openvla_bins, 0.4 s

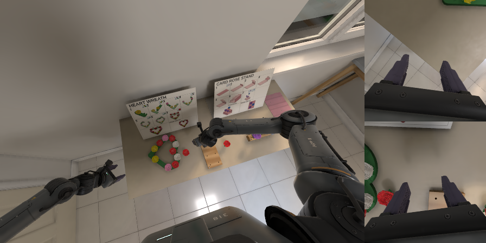R 110 121 830, -11 17 98, 87 -46 18, 66. L -372 294 728, 20 14 97, 72 64 -25, 66. Base. Camera 893, 0 -36 -93

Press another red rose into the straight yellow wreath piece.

203 135 125 137 144 180 178 127 128 127 128 128 128 178 128 128 128
